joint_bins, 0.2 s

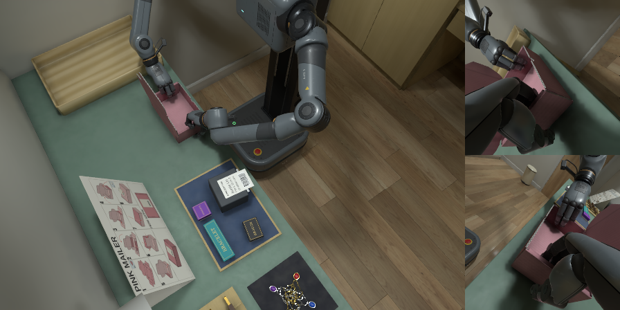R joints 68 66 -102 92 -42 36 93, 483 -134 825, -1 0 -100, 1 100 0, 26, tips 16 26 123, 25 68 125, 6 68 125, -13 40 67. L joints 50 67 -80 99 -74 26 104, 488 107 815, 31 0 -95, 1 100 0, 26, tips 17 -26 123, 25 -68 125, 6 -68 124, -13 -41 68. Torso joints 666. Base. Camera 778 801 2063, -25 -37 -90, -82 57 -1

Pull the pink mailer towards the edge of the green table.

128 127 128 127 128 128 128 28 128 128 128 128 128 128 128 128 128 128 128 128 128 128 128 127 129 128 127 29 128 128 128 128 128 127 128 129 128 128 128 127 128 130 128 128
